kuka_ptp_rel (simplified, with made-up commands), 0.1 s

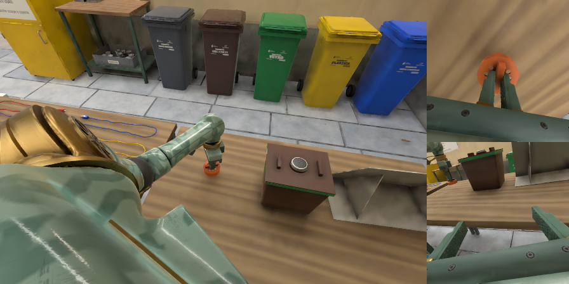R joints -18 22 4 74 144 -76 78, 305 -256 92, 60 79 -15, 80 -60 2, 110. L joints 14 30 -3 75 63 -107 3, 403 436 79, 0 0 -100, 44 90 0, 11. Torso joints 501. Base. Head 48 47. Camera 76 60 739, 46 51 -73, 75 -66 0

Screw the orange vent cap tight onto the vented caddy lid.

L: PTP_REL {A1 3.59, A2 -0.27, A3 0.18, A4 -1.32, A5 1.12, A6 -3.59, A7 3.94}
L: GRIP(0.5)
